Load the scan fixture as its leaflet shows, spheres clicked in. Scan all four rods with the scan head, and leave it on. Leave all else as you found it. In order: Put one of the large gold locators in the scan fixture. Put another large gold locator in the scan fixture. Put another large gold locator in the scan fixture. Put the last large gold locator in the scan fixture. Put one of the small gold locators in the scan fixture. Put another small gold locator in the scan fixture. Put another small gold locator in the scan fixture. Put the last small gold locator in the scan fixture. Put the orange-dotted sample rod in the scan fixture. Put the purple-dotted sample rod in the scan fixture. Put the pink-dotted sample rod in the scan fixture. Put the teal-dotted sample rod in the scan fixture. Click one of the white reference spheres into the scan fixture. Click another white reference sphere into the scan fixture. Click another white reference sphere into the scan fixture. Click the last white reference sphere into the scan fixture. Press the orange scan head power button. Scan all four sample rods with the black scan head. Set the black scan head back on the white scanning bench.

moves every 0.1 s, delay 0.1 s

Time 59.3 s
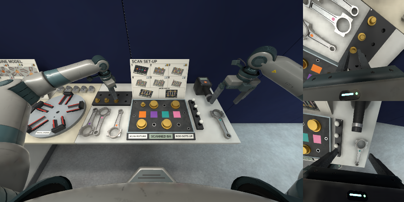C550 R603615345500600500600500500128e655569281 L430639378500600500436500577034e370569317 E500550

L501519498
L500517499
L500513499
L499508499
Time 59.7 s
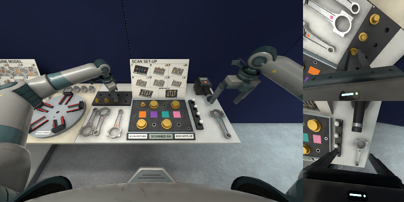C550 R603615345500600500600500500128e655569281 L431645377500600500436500577034e371572317 E500550

L499504499
hold
L500500499500500500466
hold
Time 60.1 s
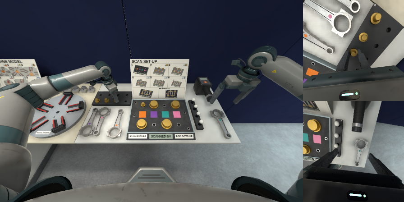C550 R603615345500600500600500500128e655569281 L431647378500600500436500577034e371573317 E500550

L500499499
hold
L500497499
L500487499e500492502
L501474498e499485503
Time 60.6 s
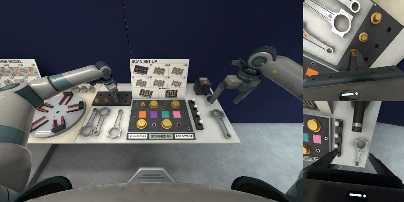C550 R603615345500600500600500500128e655569281 L431647377500600500436500577020e371573317 E500550

L508460493
L518455486
L534463476
L546477467
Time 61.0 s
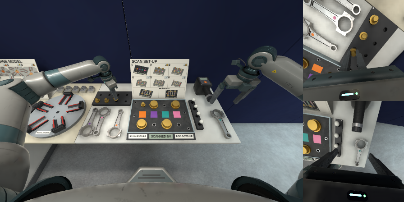C550 R603615345500600500600500500128e655569281 L433638376500600500436500577020e370568318 E500550

L556490460
L560496458
L561498457
L561499457e535506522
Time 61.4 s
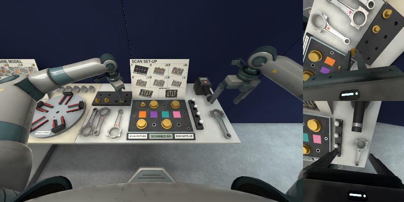C550 R603615345500600500600500500128e655569281 L449632365499600501436499577020e376568322 E500550

L561499456e539506523
L560499456e542506523
L560499456e547507523
L560499457
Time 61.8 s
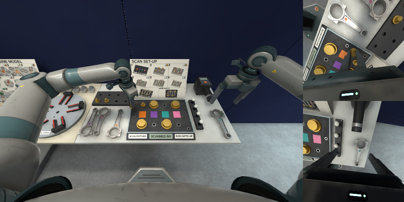C550 R603615345500600500600500500128e655569281 L469632352499600501436499577020e387569329 E500550

L561500457
L560500457
L557506459
L551513463
